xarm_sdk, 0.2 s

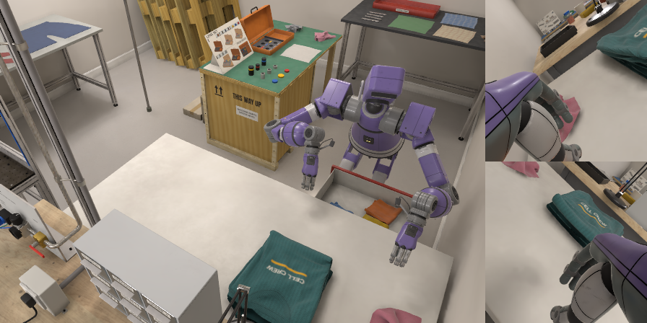R 478 -107 913, 5 2 -100, 94 34 5, 31, tips 15 24 124, 21 70 125, 4 70 125, -12 71 122. L 658 313 923, 26 0 -97, -97 0 -26, 31, tips 15 -24 124, 21 -70 125, 4 -70 125, -13 -71 122. Base. Camera 1580 289 2067, -62 -42 -67, -55 83 -2
right.set_servo_cartesian([478.0, -106.8, 912.6, 177.0, -0.2, 109.9])
right.set_gripper_position(277)
right.move_thumb(15.1, 23.8, 124.3)
right.move_index(20.7, 70.1, 125.4)
right.move_middle(4.0, 70.1, 125.2)
right.move_ring(-12.4, 70.6, 121.6)
left.set_servo_cartesian([658.1, 312.9, 922.8, -165.2, 0.1, -90.2])
left.set_gripper_position(271)
left.move_thumb(15.1, -24.1, 124.0)
left.move_index(21.0, -69.6, 125.4)
left.move_middle(4.1, -69.7, 125.2)
left.move_ring(-12.6, -70.8, 121.6)
base.move(0.0, 0.0, 0.0)

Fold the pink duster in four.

right.set_servo_cartesian([478.0, -106.9, 912.2, 177.0, -0.2, 109.9])
right.set_gripper_position(274)
right.move_thumb(14.8, 24.1, 124.3)
right.move_middle(3.8, 70.4, 125.3)
right.move_ring(-12.5, 70.1, 121.6)
left.set_servo_cartesian([663.3, 313.6, 921.8, -164.7, 0.3, -89.7])
left.move_thumb(15.2, -23.9, 124.0)
left.move_index(20.9, -69.4, 125.4)
left.move_middle(4.1, -69.0, 125.2)
left.move_ring(-12.6, -69.8, 121.6)
base.move(0.1, 0.0, 0.0)
